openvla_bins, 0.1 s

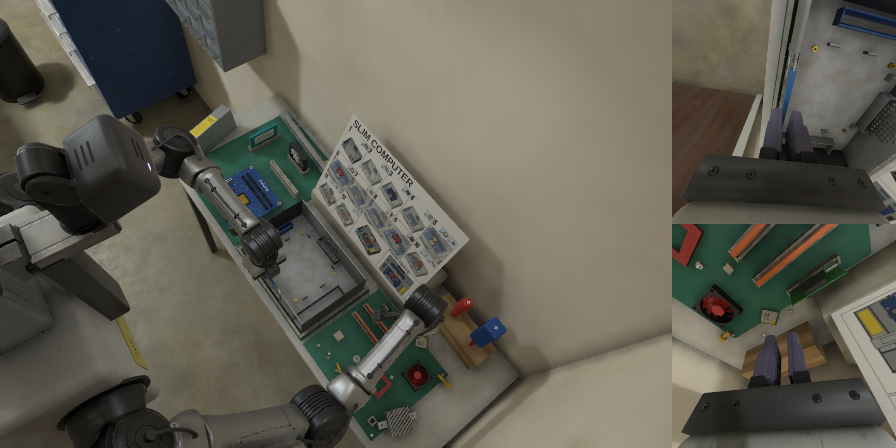R 208 249 1164, 6 40 91, -22 -89 41, 12. L -182 119 1197, -8 44 90, 80 -51 32, 9. Base. Camera 1254, 8 -44 -90

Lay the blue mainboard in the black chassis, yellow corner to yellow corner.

129 133 126 128 129 130 33 128 128 128 128 128 128 26 128 128 130
